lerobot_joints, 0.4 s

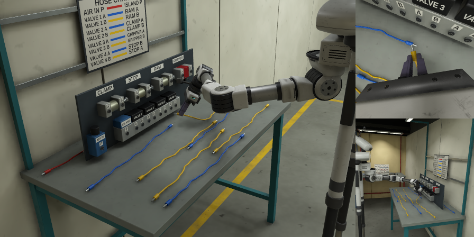R joints -38 82 90 92 -51 -91 -91, 872 -12 71, 41 30 -86, 60 -80 0, 12. Torso joints 660. Base. Camera -54 1337 769, 53 -75 -41, -83 -56 -4
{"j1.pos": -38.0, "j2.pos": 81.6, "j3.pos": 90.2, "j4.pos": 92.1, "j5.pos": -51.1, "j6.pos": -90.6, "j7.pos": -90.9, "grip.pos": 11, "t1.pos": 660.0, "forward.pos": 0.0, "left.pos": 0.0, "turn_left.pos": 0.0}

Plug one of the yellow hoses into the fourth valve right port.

{"j1.pos": -36.8, "j2.pos": 82.0, "j3.pos": 90.1, "j4.pos": 92.1, "j5.pos": -52.4, "j6.pos": -82.7, "j7.pos": -77.1, "grip.pos": 0, "t1.pos": 660.2, "forward.pos": -0.1, "left.pos": 0.2, "turn_left.pos": 0.0}
